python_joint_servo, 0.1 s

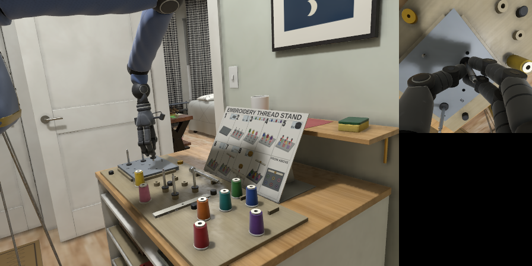R joints 95 9 -118 107 -71 -3 -46, 622 43 107, 1 -13 -99, -60 -79 10, 0, tips 0 -8 175, 15 14 178, -15 6 176. Torso joints 823. Camera 344 -1099 422, 40 89 -21, 90 -42 -8
arm.servo_j([1.658, 0.152, -2.052, 1.864, -1.231, -0.047, -0.810])
arm.gripper.move(0.000)
arm.move_thumb(0.000, -0.008, 0.175)
arm.move_index(0.015, 0.014, 0.178)
arm.move_middle(-0.015, 0.006, 0.176)
torso.move(0.823)

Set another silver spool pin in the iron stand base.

arm.servo_j([1.644, 0.074, -2.030, 1.827, -1.244, -0.035, -0.765])
arm.move_thumb(0.000, -0.001, 0.172)
arm.move_index(0.015, 0.005, 0.175)
arm.move_middle(-0.015, 0.004, 0.175)
torso.move(0.819)
